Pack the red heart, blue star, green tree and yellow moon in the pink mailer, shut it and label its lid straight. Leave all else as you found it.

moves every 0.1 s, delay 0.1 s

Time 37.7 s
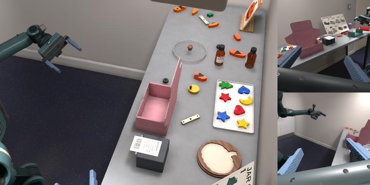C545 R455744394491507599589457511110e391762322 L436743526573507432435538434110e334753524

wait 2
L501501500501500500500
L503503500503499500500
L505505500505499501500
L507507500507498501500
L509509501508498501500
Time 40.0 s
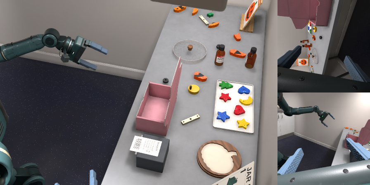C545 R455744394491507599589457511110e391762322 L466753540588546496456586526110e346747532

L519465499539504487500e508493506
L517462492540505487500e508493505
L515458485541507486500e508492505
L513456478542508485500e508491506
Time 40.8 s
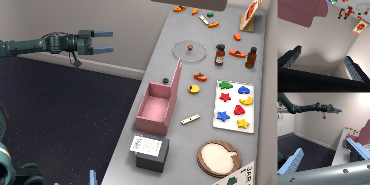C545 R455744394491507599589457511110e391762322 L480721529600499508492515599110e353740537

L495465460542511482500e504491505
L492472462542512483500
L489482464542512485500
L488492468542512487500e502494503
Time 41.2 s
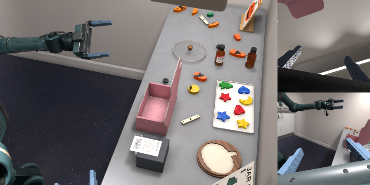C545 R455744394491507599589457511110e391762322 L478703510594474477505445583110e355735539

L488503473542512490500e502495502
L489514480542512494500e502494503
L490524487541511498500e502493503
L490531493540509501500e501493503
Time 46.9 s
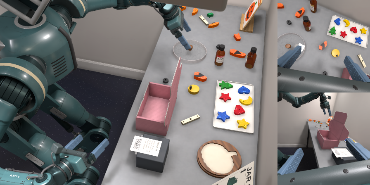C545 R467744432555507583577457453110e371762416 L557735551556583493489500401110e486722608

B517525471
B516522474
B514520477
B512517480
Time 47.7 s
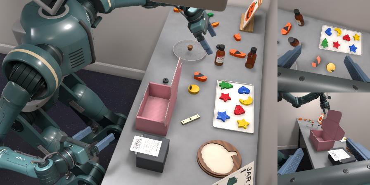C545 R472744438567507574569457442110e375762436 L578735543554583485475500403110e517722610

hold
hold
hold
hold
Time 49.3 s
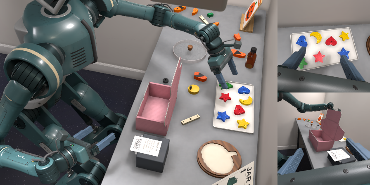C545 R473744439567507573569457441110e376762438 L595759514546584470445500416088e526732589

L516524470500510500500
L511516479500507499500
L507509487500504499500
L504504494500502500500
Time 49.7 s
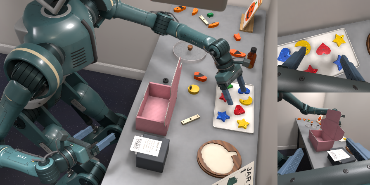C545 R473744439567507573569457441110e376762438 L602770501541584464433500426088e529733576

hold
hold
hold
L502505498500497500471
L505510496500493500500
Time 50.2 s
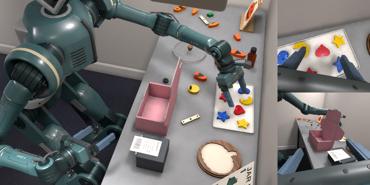C545 R473744439567507573569457441110e376762438 L603770500540584463432500426088e529733574

L507516494500490500500
L507518493500489500500
L505517496500493500500
L502513499
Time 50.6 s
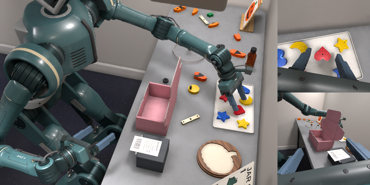C545 R473744439567507573569457441110e376762438 L605777497544584469443500418059e529734569

L500508500
hold
hold
hold
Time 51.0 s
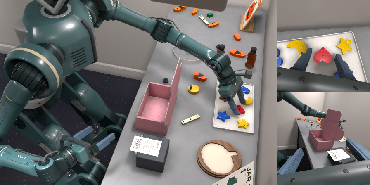C545 R473744439567507573569457441110e376762438 L606780497545584470444500417059e528735567

L500501500
L500503500
L500504500
L500505500
L500506500
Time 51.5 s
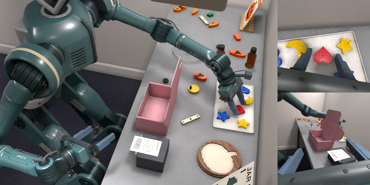C545 R473744439567507573569457441110e376762438 L606781497545584470444500417059e528736567

L500506500
L500505500
L500504500
L500500500
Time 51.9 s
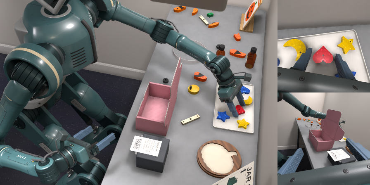C545 R473744439567507573569457441110e376762438 L606784497545584470444500417059e528737567

hold
hold
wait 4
L500500500500499500500
L500500501499499500492
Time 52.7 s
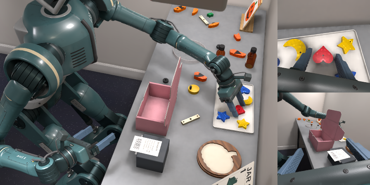C545 R473744439567507573569457441110e376762438 L606784497545584470444500417059e528737567

hold
L500500500500500500492
hold
L500500500500500500492
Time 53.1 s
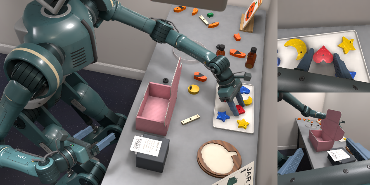C545 R473744439567507573569457441110e376762438 L606784497545584469445500417049e527737567

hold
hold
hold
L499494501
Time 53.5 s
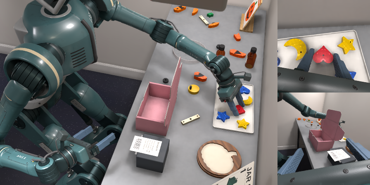C545 R473744439567507573569457441110e376762438 L606784497545584470445500417049e527737567

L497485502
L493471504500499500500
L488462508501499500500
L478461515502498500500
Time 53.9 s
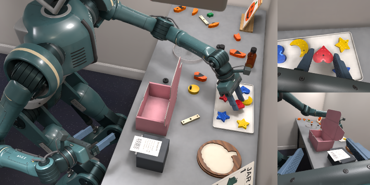C545 R473744439567507573569457441110e376762438 L603774499546584470446500416049e528735570

L467465522502497501500
L462467525502497501500
L461468526503496501500
L460469525503496502500
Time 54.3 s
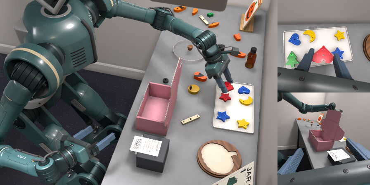C545 R473744439567507574569457441110e376762438 L590758508547584474449502414049e528732583

L459470524502497502500
L458470523502497503500
L457471521502497503500
L455473519502497503500
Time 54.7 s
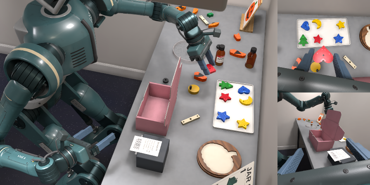C545 R473744439567507574569457441110e376762437 L572744518546586479454504411049e526728594

L452475516501496504500e500482514
L449480510501496505500e503472513
L447487503501496505500e505469509
L448499492500496505500e508474496
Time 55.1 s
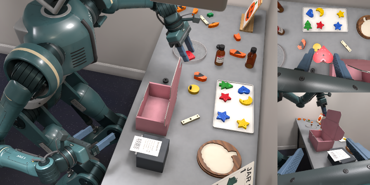C545 R473744439567507573569457441110e376762437 L553735524544588482458503409049e526720601

L450510482499495505500e512479483
L457521473499495505500e515483472
L464527467500495504500e517485463
L470531464500496502500e515486455
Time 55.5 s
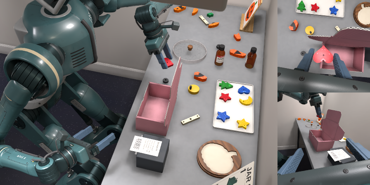C545 R473744439567507573569457441110e376762438 L530740515539591485465500406049e531710594

L475533464500496501500e512488453
L479533466500496501500e508500454
L484529470499496500500e503512459
L488521478499497500500
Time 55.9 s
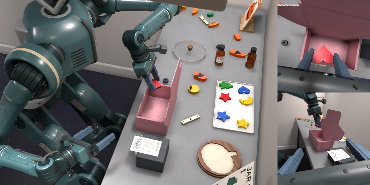C545 R473744439567507573569457441110e376762437 L520752502539591488471500404049e536707574

L493513486
L497506494
L499502499500500500500
L500500500
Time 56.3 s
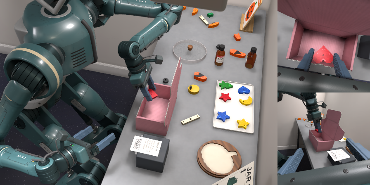C545 R473744439567507573569457441110e376762437 L517759495539591489473500404049e536711565

hold
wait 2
L502505500
L504513499
L506524497
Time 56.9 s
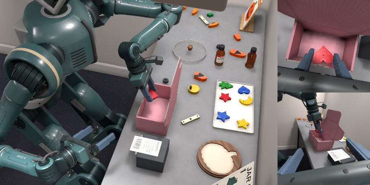C545 R473744439567507573569457441110e376762437 L517760495539591489473500404049e535711565

L508532495
L509533495
L508529497
L505523498
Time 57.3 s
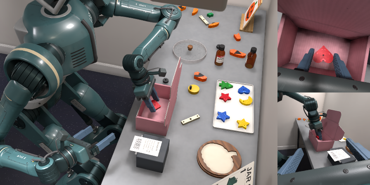C545 R473744439567507573569457441110e376762438 L521774493539591489473500404049e534718565

L502517499
L500513500
L500510500500500500511
L500506500
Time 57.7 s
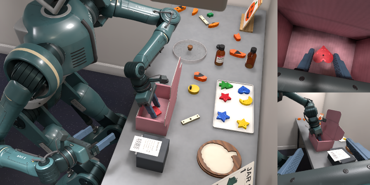C545 R473744439567507573569457441110e376762438 L522782493540591489473500404049e533722566

hold
hold
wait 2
L499494500e502493499
L497486501
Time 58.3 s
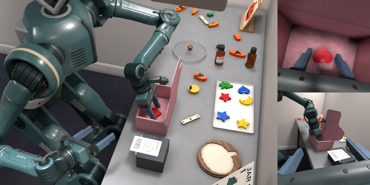C545 R473744439567507573569457441110e376762438 L522782493540591489473500404060e533723566

L494474502
L492463503
L492454503
L495451505500500500514
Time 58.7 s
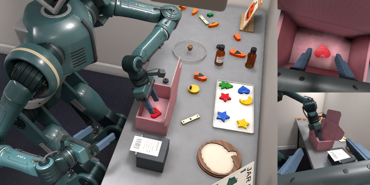C545 R473744439567507573569457441110e376762438 L520774493539591489473500404060e534717565

L505457517500502499500
L516466530500505498500
L522472538500506498500
L524474538499506499500e489481559
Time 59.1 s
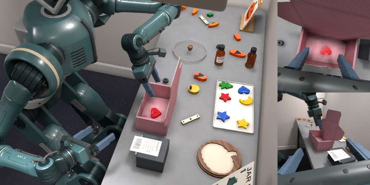C545 R473744439567507573569457441110e376762438 L520754499540591487471500404073e536707574

L527475537499507499500
L530476535499507498500
L535479531499508499500
L540483526499509500500
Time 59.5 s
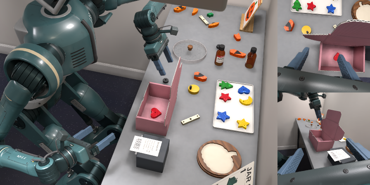C545 R473744439567507573569457441110e376762437 L533741517541589481460499408074e529701600

L546492514498510500500
L549502502498510500500
L547513489498510500500
L543520479498511499500e510507486
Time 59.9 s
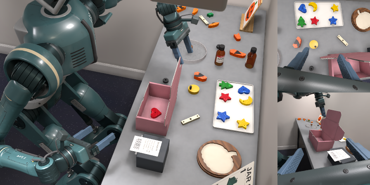C545 R473744439567507573569457441110e376762437 L553737524537589473447496415074e522702612

L538526472498510498500
L534528469499509497500
L531531467499510497500
L529533465499510497500
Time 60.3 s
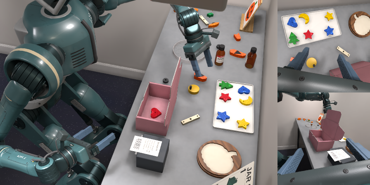C545 R473744439567507573569457441110e376762437 L568746515534588466437495423074e527706603

L527534465499509497500
L525534465499509496500
L522531467499509496500
L519528470499508496500
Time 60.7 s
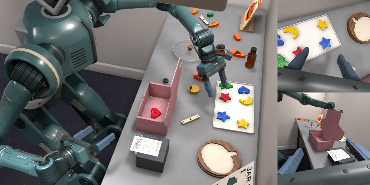C545 R473744439567507573569457441110e376762437 L583762499532585459425497434074e532713589

L513521478500506497500
L506514486500504498500
L502507492
hold
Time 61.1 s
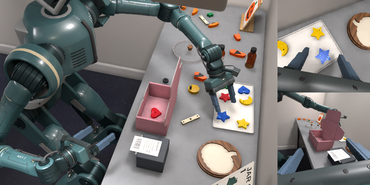C545 R473744439567507573569457441110e376762437 L589771490532584456419500441074e533718579

hold
hold
L501504497500500500492
L502509494
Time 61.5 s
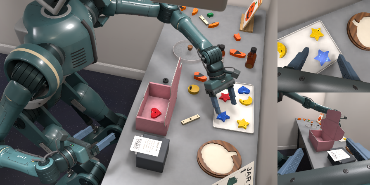C545 R473744439567507573569457441110e376762437 L589771489532584455419500442074e534718578

L504516491501500501492
L505519490501500501492
L504518492501500501492
L502515496501500500492
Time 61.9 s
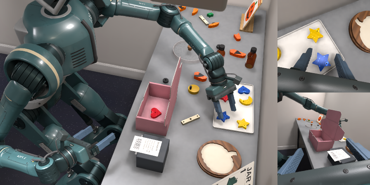C545 R473744439567507573569457441110e376762437 L591778486531584456419500442058e533721572

L501512499500500500494
L500510500
L500505499
hold
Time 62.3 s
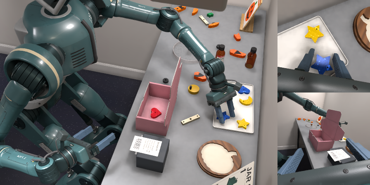C545 R473744439567507573569457441110e376762437 L591783485531585457419500442047e533723570

hold
L500501500500500500492
hold
L499501500500500500492
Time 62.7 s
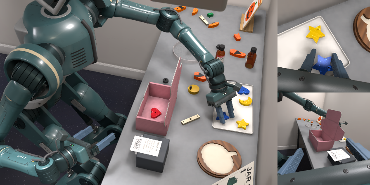C545 R473744439567507573569457441110e376762437 L592783485531585457419500442040e533723570

hold
L500501500500500500492
hold
L500501500500500500492
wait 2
L500495501
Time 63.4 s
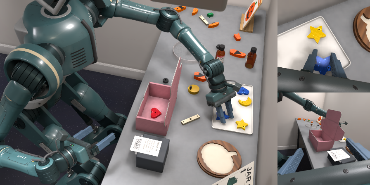C545 R473744439567507573569457441110e376762437 L591783485531585457419500442033e533723570

L499487502
L497473505
L495463509500499500500
L491456515500497500500
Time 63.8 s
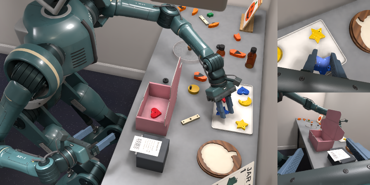C545 R473744439567507573569457441110e376762437 L590775486532584457419500441033e533721573

L487455521501495500500e500475528
L484457526501493501500
L480460529501493501500
L477463531501493501500
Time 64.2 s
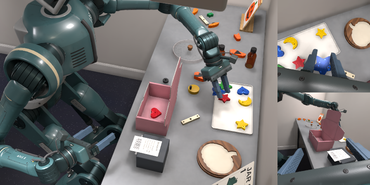C545 R473744439567507573569457441110e376762437 L586758494535585459423501436033e534711584

L474465531501493502500
L470469531501493502500
L466473531501492502500
L462478529501492503500
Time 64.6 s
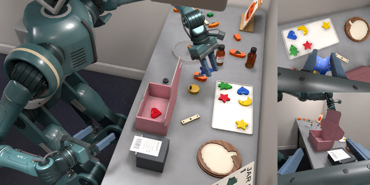C545 R473744439567507574569457441110e376762437 L572741509538586465432500427033e529704598

L458483526501491504500
L453491520501490504500e489490518
L449499513502489504500
L450510501502488504500
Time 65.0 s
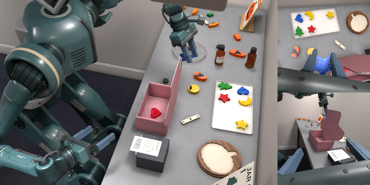C545 R473744439567507574569457441110e376762437 L556734519539587470441498419033e524700609

L454519489501488503500
L460525479501489502500
L466528472501490501500
L473530467501491501500
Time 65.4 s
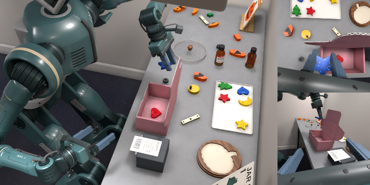C545 R473744439567507573569457441110e376762438 L534743514540589480458498409033e529701600

L477530465501491501500e516513443
L481528466501492500500
L485524469500494499500
L489517477500496500500
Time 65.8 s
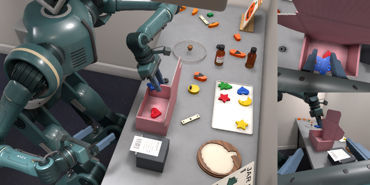C545 R473744439567507573569457441110e376762438 L525754501542590486469500405033e535707576

L494510486500497500500
L497505494
hold
hold
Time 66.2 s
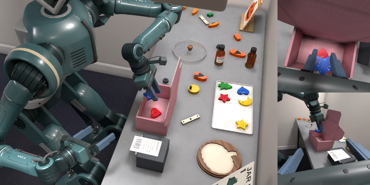C545 R473744439567507573569457441110e376762438 L522760494543590488474500404033e536711565

L502505500
L503511499
L506521498
L508529498
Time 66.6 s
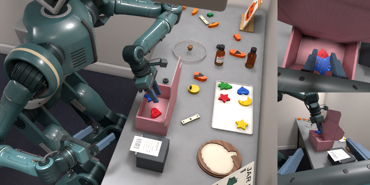C545 R473744439567507573569457441110e376762438 L523763493543590488473500404033e535712566

L508529498
L505525498499499500500
L503520499
L502515500500500500500
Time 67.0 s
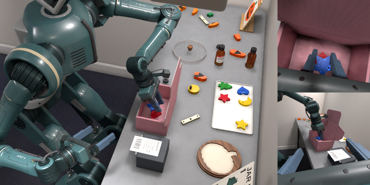C545 R473744439567507573569457441110e376762438 L526775493543590488474500403033e534718567

L500512500
L500510499500500500511e500501499
hold
L500501500
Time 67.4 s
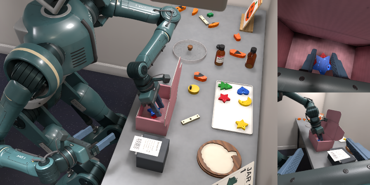C545 R473744439567507573569457441110e376762438 L526780492543590488474500403042e534721567

hold
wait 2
L498494501
L496486501
L494473502
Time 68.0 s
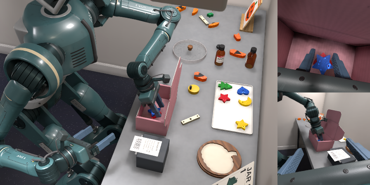C545 R473744439567507573569457441110e376762438 L526779493543590488474500403044e534720567

L492463503
L493456506500501500500
L498455511500503500528
L508466525500508500500
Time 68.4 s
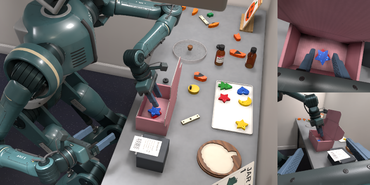C545 R473744439567507573569457441110e376762438 L523764494543590488473499404044e535713567

L517480538499512499500
L521487545498514499500e483488575
L522490546499515499500e474488580
Re500500500 L522493546499515499500e463491575
